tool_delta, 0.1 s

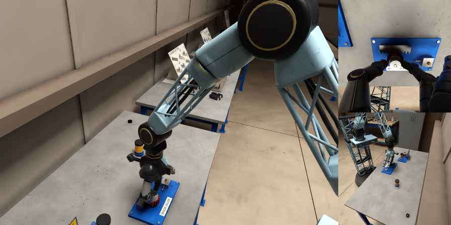R -17 695 624, 0 100 0, 39 0 92, 36, tips 0 -30 176, 30 124 157, 0 29 178, -30 124 157. Base. Camera 773, 3 49 87, 100 -6 0

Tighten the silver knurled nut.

R499500500500500506491t500503500i500500500m500495500r500500500 B500500500
